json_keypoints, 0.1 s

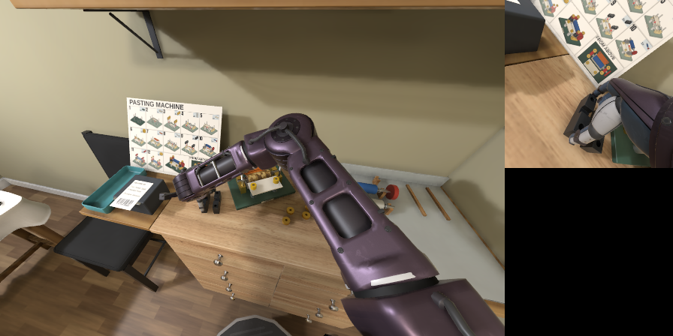R 520 96 39, -1 1 -100, 99 -12 -1, 50, tips 13 -3 104, 12 80 105, 5 38 53, -9 34 48, -18 34 43. Base. Camera 134 -14 525, 72 -12 -68, -16 -99 0
{"arm": {"points": [520.8, 94.8, 158.5, 485.0, 99.9, 38.9, 554.2, 91.5, 38.2], "thumb": [12.6, -3.1, 104.4], "index": [12.3, 80.4, 105.2], "middle": [5.1, 38.0, 53.0], "ring": [-8.6, 34.4, 47.6], "little": [-17.9, 33.8, 43.4]}, "base": [0.0, 0.0, 0.000]}

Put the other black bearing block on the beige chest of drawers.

{"arm": {"points": [520.7, 94.5, 149.6, 492.4, 98.7, 29.9, 546.8, 92.1, 29.4], "thumb": [12.8, 12.9, 105.4], "index": [13.3, 64.8, 106.1], "middle": [5.1, 38.0, 52.9], "ring": [-8.8, 34.5, 47.3], "little": [-17.5, 33.8, 43.4]}}
